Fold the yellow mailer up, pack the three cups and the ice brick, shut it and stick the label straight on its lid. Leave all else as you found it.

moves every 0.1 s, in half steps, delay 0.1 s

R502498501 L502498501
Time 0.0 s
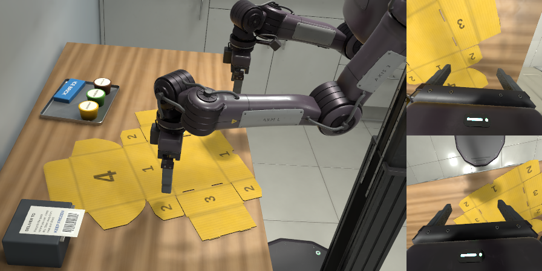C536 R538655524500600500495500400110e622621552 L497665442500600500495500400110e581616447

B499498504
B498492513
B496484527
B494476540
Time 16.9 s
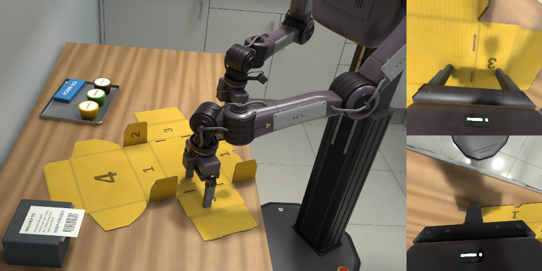C536 R536690534493600497540500408000e594637607 L516694461499600500540500408104e601624475

hold
hold
hold
R498498496
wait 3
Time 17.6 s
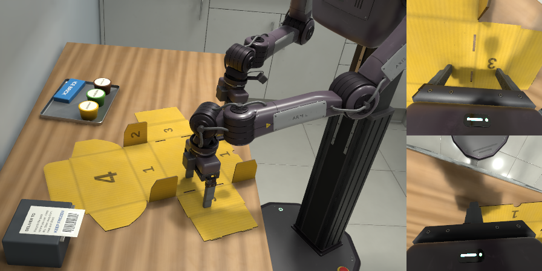C536 R536689534493600497540500408000e594637607 L516694461499600500540500408104e601624475

hold
hold
Re510502488
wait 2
R494504498
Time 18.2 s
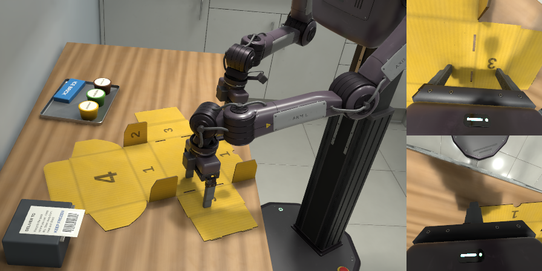C536 R536689534493600497540500408000e595637606 L516694461499600500540500408104e601624475

R489506498
R484494495501498498500
R484476492
R484468492500500500500e502504472
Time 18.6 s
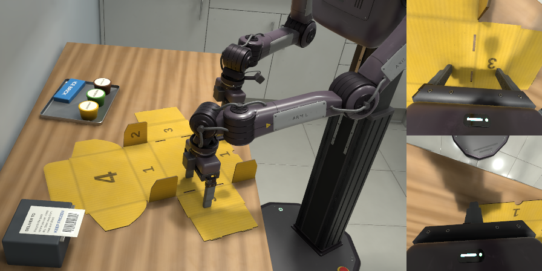C536 R534689533494600497541500409000e595638604 L516694461499600500540500408104e601624475

R484466492
R479466488
R473466487
R463468483
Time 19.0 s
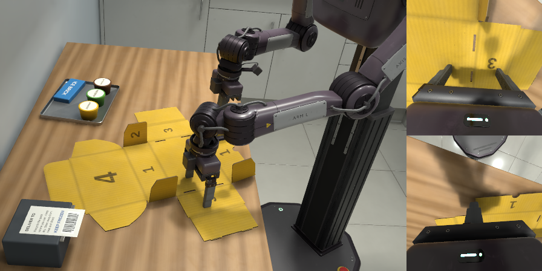C536 R530680531494600498540500409000e594639596 L516694461499600500540500408104e601624475

R458472480 L511532505
R452482475
R448492473
R446502474
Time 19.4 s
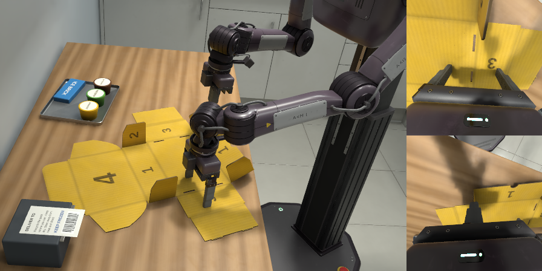C536 R521674527494600497540500408000e588640587 L516694461498600499541500409104e601624475

R446512474 L511532505501502498500
R452522475 L511530505496500507500
R458528480 L511530502491500518500
R467532485 L511530502489500524500
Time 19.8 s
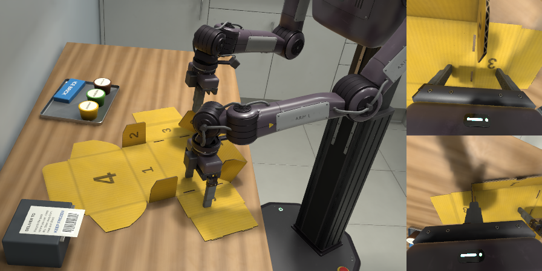C536 R511674522493600497540500409000e581640582 L516694461494600497541500409104e603625475

R473534487 L511528502488500526500
R478536490 L511528502488500526500
R481534492 L511528502489500524500
R491530499 L511528502489500524500
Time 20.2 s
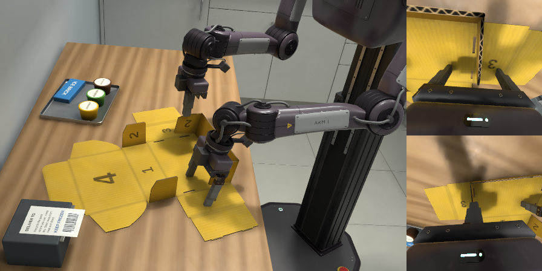C536 R504676518492600497540500409000e574639578 L516694461470594487541500409104e620632470

R499522502 L511528502490500522500
R486496500501500498500 L512530503494500513500
R466466494499500502500
R441460480497500505500
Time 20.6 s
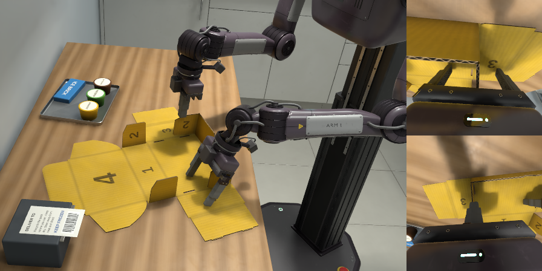C536 R501675518493600497540500409000e573639577 L516693461460590482541500409104e626633466

R427478469497500508500
R419492463497500508500
R417496462497500508500
R419496463497500508500
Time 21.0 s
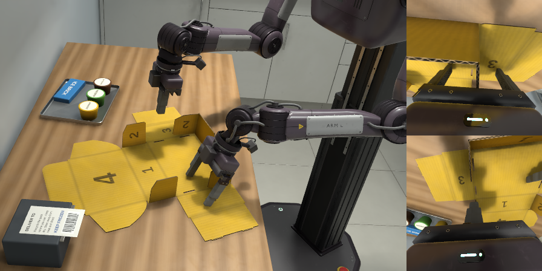C536 R482670510487599495540500409000e558633569 L516693461460590482541500409104e627633466

R419498463496500507500
R419504463497500505500
R421514464
R434538469
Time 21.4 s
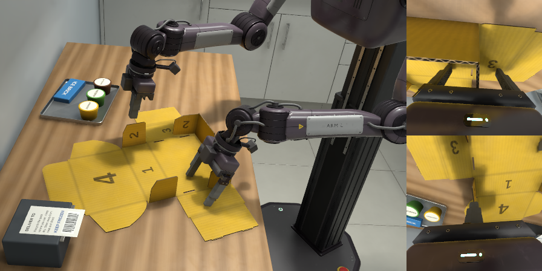C536 R464672502485599493540500409000e543623562 L516693461460590482541500409104e627633466

R449558476
R472544488
R492516497
hold
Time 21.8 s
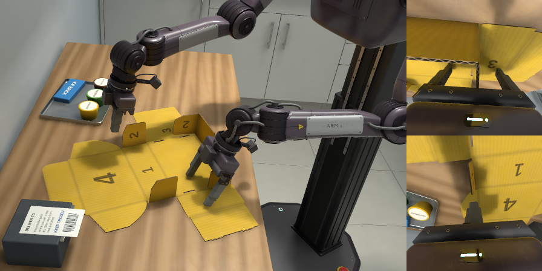C536 R457680499485599493540500409000e537615559 L516693461460590482541500409104e627633466

hold
hold
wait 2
R505500503
hold
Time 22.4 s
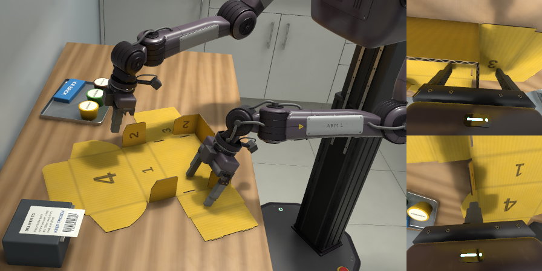C536 R457680499484598493540500409000e537616559 L516693461460590482541500409104e627633466

hold
R501500498
hold
R501516498
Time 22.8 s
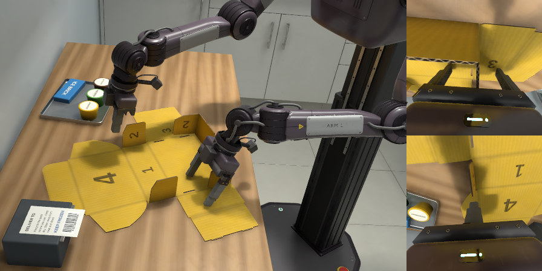C536 R458680499484598493540500409000e537616559 L516693461460590482541500409104e627633466

R501552496500498500500
R505556496500496500500
R513514502
R520478506
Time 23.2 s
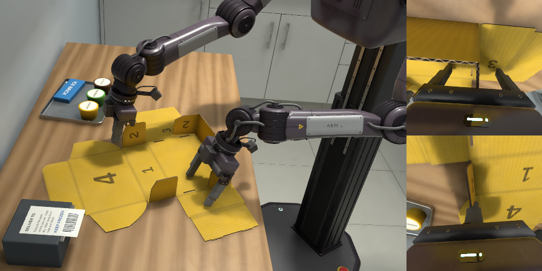C536 R458689499485599493542500409000e536614557 L516693461460590482541500409104e627633466

R522466510
R521464512
R524466511499500502500
R530468513498500503500
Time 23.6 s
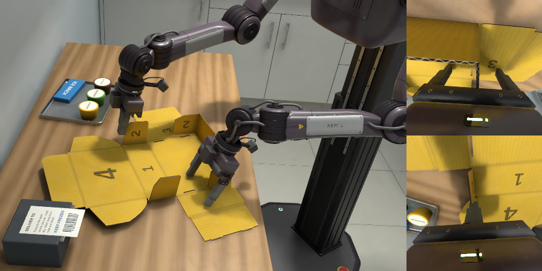C536 R462681501484598492542500409000e541620561 L516693461460590482540500409104e627633466

R538472518499500504500
R544478520499500504500
R549484520498500503500
R552492522498500503500
